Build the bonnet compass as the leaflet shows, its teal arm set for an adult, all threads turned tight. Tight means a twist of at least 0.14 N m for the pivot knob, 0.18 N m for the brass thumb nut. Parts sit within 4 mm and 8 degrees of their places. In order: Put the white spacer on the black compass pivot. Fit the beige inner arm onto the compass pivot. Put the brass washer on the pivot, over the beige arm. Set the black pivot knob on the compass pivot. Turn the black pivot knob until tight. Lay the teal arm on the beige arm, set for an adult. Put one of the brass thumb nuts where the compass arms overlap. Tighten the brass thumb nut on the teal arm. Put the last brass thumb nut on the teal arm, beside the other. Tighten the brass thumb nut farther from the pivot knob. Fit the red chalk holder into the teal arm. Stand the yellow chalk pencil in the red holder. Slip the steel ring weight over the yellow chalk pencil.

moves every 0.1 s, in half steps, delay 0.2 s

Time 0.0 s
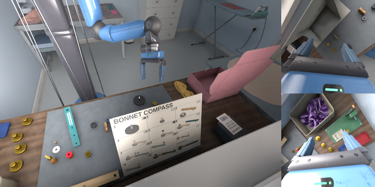C548 R329605281502593464401508515094e331568380 L519601364505586449423536552094e446571427

hold
B500503502
B500511509
B500521518
B499531526
B499540533
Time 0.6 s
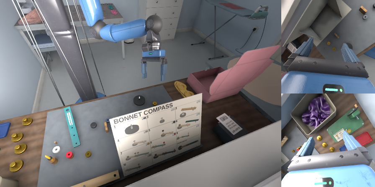C548 R337606280504593464401509512094e337568380 L523600368507586450422536550094e451571430

R511494504 B499547538
B499551542
B498552544
B497551543
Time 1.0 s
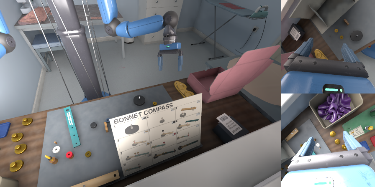C548 R370605281507593465400508502094e355568380 L548601387511586450417536542094e465571440

B498548541
B498544538
B499538533
B499530525
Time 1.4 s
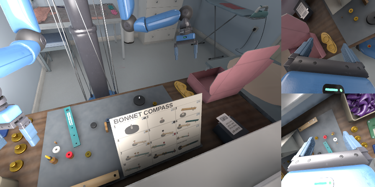C548 R413605288511593466401508489094e385568384 L575601416518586452412535531094e486571458

B500521517
B500510509
hold
hold
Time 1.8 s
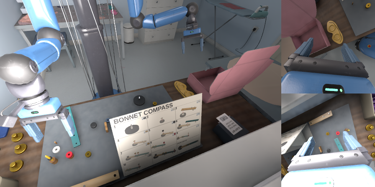C548 R436604295513593466402507482094e403568388 L588602434521586453410535525094e498571470

hold
hold
hold
R508496503 B500500500
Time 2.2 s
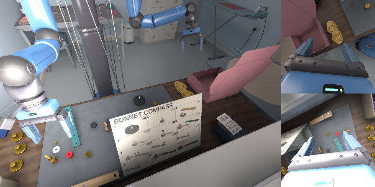C548 R433605293514593467402508482094e404568388 L586600433521586454410536525094e498571470

R517496501
R531494497
R559492495501498502500
R585488495504494505500
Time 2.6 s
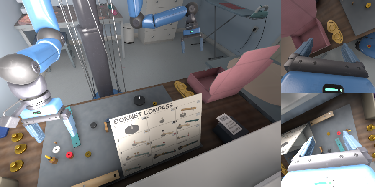C548 R437604294514593466402508482094e404567388 L587601434521586453410535525094e498571470

R604482495505490506500
R614480497505490506500
R614480497505490506500
R611480497505488506500
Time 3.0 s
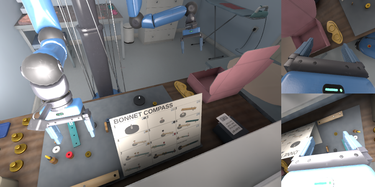C548 R459601293512595470403505477094e415562379 L587601433521586454410536525094e498571470

R607482496504488507500
R601482495502490506500
R590484497503492503500
R574486497
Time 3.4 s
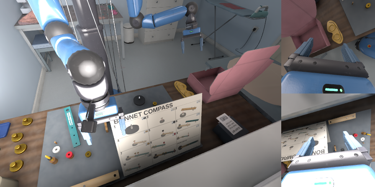C548 R481598292509596474405500469094e427555372 L587601433521586454410536525094e498571470

R551490498
R530492498500498500500
R511496501
hold
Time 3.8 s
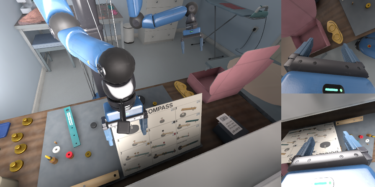C548 R495595291508597475406500467094e437546366 L587601433521586454410536525094e498571470

hold
hold
R500500500
hold
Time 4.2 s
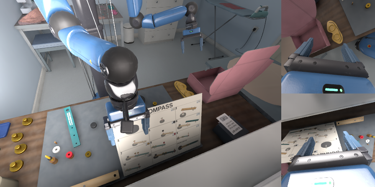C548 R496595292508597475406500466094e439545366 L587601433521586454410536525094e498571470

hold
hold
R486506502
R469514503500502500495
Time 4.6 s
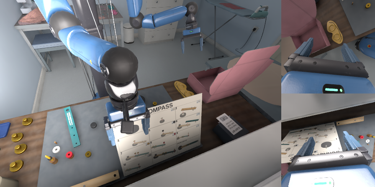C548 R496595292508597475406500466094e438545366 L587601433521586454410536525094e498571470

R444526506500504500500
R423534508499504498490
R406540510496508498500
R400542509493512498495
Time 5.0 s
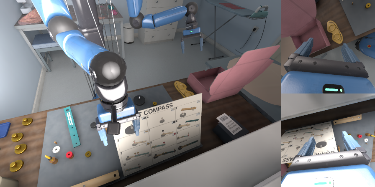C548 R487599292508596475405500468084e434549368 L587601433521586454410536525094e498571470

R400544509492516499500
R401544511492518499495
R401544511490518498500
R400544509492516499495
